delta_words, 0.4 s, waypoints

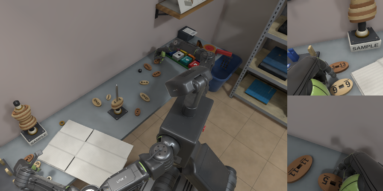R 177 1093 1362, -26 93 -26, -68 1 74, 23, tips 15 21 125, 15 73 125, 6 44 67, -10 42 59, -22 41 54. L -485 1076 462, 14 93 35, 91 1 -42, 33, tips 15 -13 124, 15 -80 126, 7 -43 74, -10 -40 66, -21 -39 59. Base. Camera 1123, 4 74 67, 100 -6 0

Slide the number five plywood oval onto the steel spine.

R down 16 ccw 5 close 15t501505499i501495500m500500499r500500500l500500500 L right 0 close 1t500501500i500500500m500500500r500500500l500500500 B500500500
